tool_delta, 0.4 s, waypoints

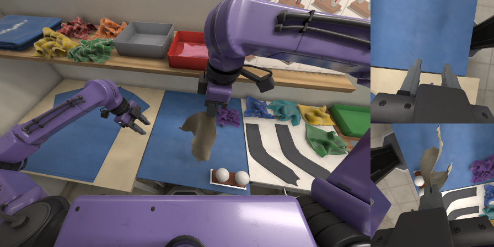R 77 291 228, 0 100 0, 20 0 98, 2. L -180 469 279, 41 91 -9, -20 0 -98, 40. Base. Head 0 57. Camera 693, 0 84 54, 100 0 0

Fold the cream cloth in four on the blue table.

R500500500500500499501 L500500500500500500501 B500500500 E501500
